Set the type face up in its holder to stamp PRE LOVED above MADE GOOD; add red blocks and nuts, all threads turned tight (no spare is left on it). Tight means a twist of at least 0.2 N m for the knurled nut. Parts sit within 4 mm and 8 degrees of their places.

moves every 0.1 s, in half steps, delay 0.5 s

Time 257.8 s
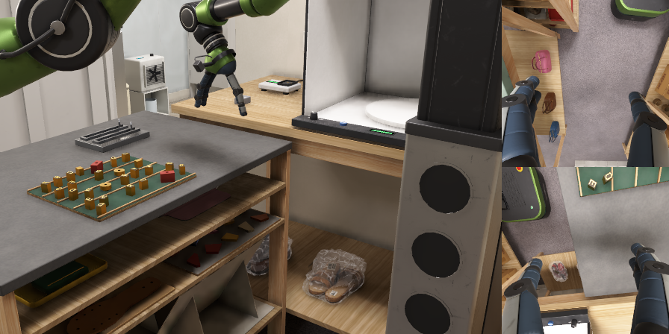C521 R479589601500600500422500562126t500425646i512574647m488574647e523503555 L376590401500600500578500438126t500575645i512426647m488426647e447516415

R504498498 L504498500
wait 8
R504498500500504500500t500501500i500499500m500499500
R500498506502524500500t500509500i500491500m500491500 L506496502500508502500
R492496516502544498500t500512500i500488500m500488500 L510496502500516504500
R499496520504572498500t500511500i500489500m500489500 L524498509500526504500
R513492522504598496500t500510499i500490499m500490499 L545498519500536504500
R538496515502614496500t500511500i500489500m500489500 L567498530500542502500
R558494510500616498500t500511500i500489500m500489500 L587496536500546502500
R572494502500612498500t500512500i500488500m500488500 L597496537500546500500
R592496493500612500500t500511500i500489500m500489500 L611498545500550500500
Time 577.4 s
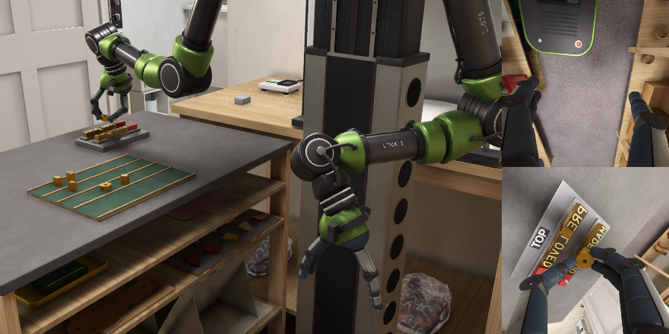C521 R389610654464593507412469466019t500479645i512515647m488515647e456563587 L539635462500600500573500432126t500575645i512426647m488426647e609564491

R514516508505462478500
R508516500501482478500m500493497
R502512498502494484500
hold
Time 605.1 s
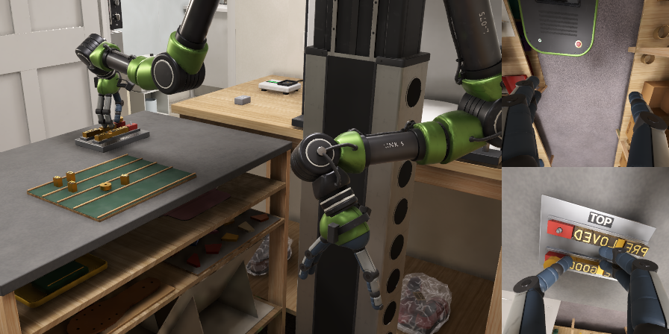C521 R393616656500600500475500403040t500471646i512528647m488528646e455564584 L539635461500600500573500432126t500575645i512426647m488426647e609564491

hold
Rt500501500
hold
Rt500502500
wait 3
R516496502
R530496505
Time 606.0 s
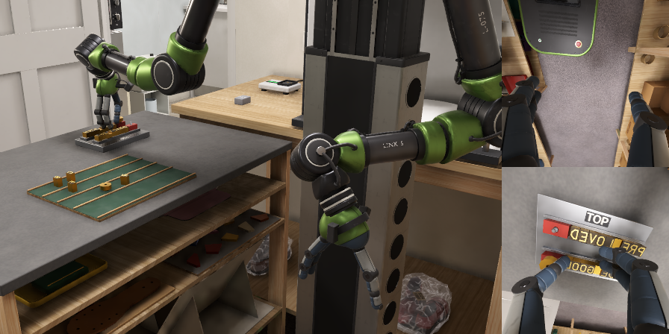C521 R392616656500600500475500403041t500470646i512528647m488528646e455564584 L539635461500600500573500432126t500575645i512426647m488426647e609564491

R540496517
R539496527
R527498537
R513498542
R497498544
R485498540t500505499i500496500m500496500
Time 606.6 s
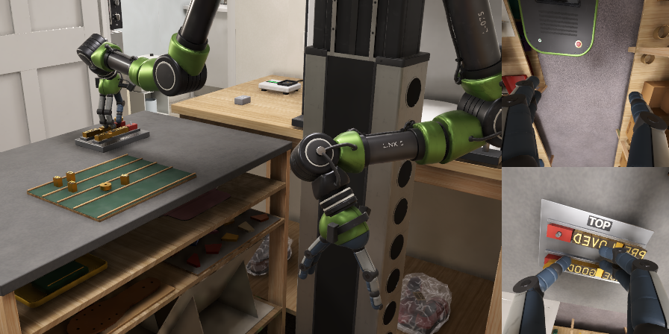C521 R396616657500600500475500403041t500470646i512528647m488528646e457565584 L539635461500600500573500432126t500575645i512426647m488426647e609564491

R479500537t500513499i500488500m500489500
R479500531t500513500i500488500m500489500
R485500520t500498500i500488500m500489500
R488498508t500502499i500499499m500500499
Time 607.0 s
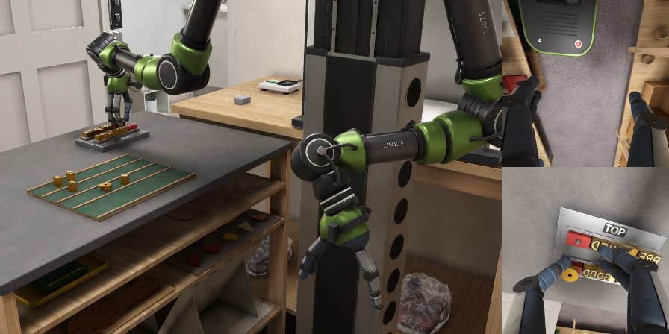C521 R398616664500600500475500403041t500470646i512528647m488528646e457563587 L539635462500600500573500432126t500575645i512426647m488426647e609564491

R496498500500502500500t500510495i500496497m500495497
Rt500520492i500490495m500490495
Rt500519492i500488495m500489496
R500496498500502502500i500487494m500489496
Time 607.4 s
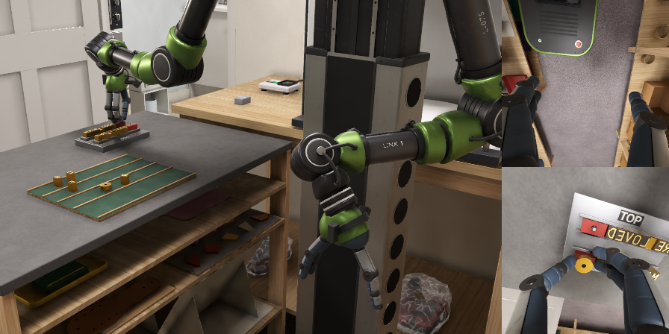C521 R395616669500600500475500403022t500479646i512516647m488518647e452560592 L539635462500600500573500432126t500575645i512426647m488426647e609564491

R500496496500504502500t500519491i500485493m500487495
R500496496500508500500t500522490i500483493m500485494
R500496498500514500500t500523488i500483492m500484493
R500496498500522500500t500525488i500481492m500482493
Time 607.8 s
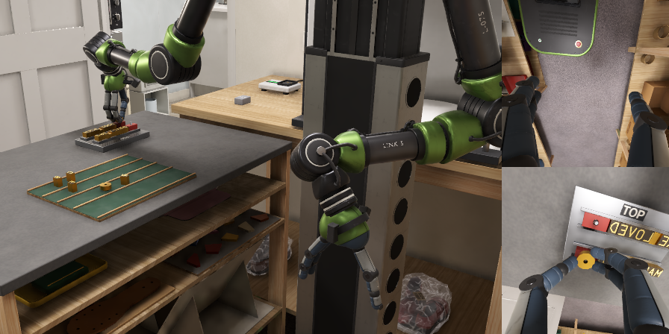C521 R395616670501600500474500403017t500482644i512516645m488516645e452559592 L539635462500600500573500432126t500575645i512426647m488426647e609564491

R500496498502532500500
R500496496502540500500
R500496496502546500500
R500496498500550500500
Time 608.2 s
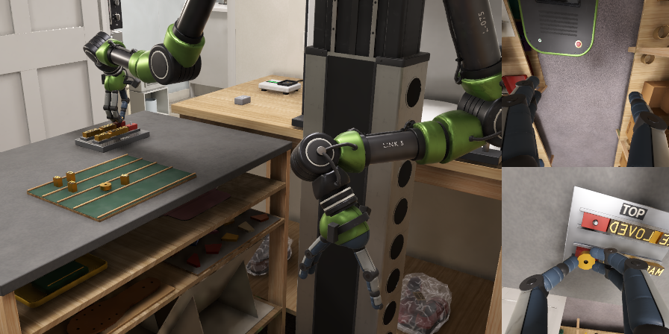C521 R395616670500600500470500405016t500482644i512515645m488516645e451559593 L539635462500600500573500432126t500575645i512426647m488426647e609564491

R500496498500552500500
R500496498500552500500
R500496496500550500500
R500496498500550500500
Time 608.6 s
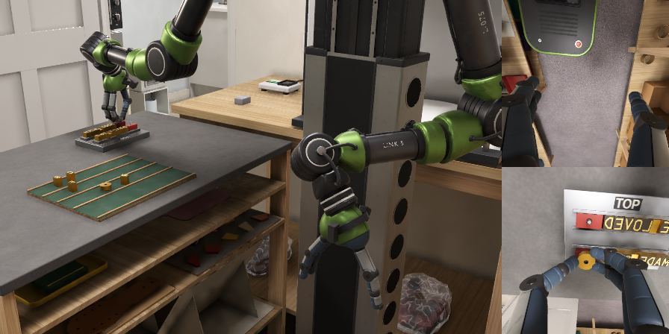C521 R395616669500600500452500413016t500482643i512515645m488516645e449557594 L539635462500600500573500432126t500575645i512426647m488426647e609564491

R500496498500550500500
R500496498500548500500t500524489m500481492
R500496498500536500500
hold
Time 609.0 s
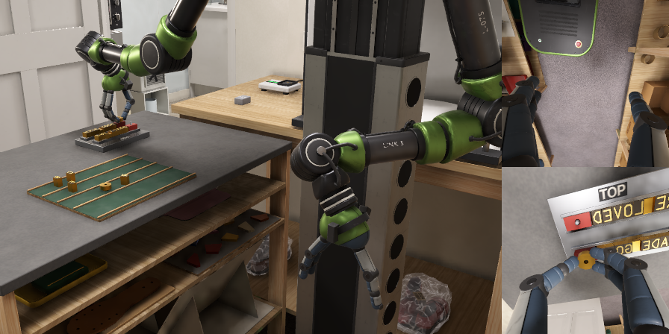C521 R395616669500600500426500432016t500482643i512514645m488516645e445553598 L539635462500600500573500432126t500575645i512426647m488426647e609564491

hold
R500496498
hold
hold
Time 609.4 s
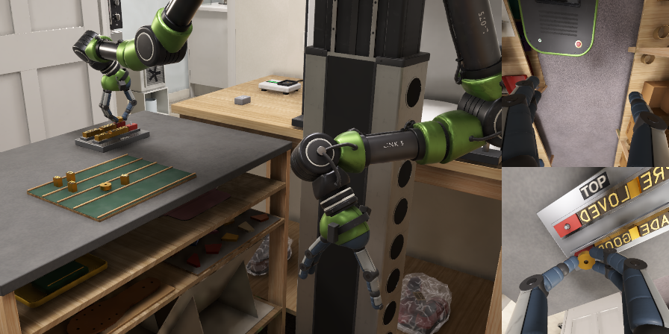C521 R395616669500600500413500452016t500482644i512514645m488516645e441549601 L539635462500600500573500432126t500575645i512426647m488426647e609564491

Rt500513495i500491497m500490496
Rt500501500i500499500m500499500
Rt500499500i500501500m500501500
Rt500498500i500503500m500503500
Rt500498500
hold
Rt500500499
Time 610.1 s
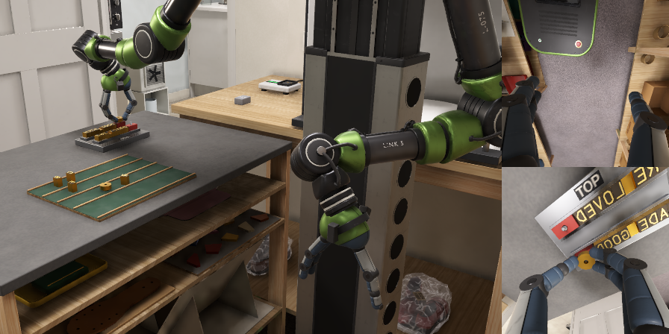C521 R395616669500600500412500453017t500481644i512514645m488517645e441548602 L539635462500600500573500432126t500575645i512426647m488426647e609564491

hold
hold
hold
R502492498502500506500t500499500i500501500m500501500
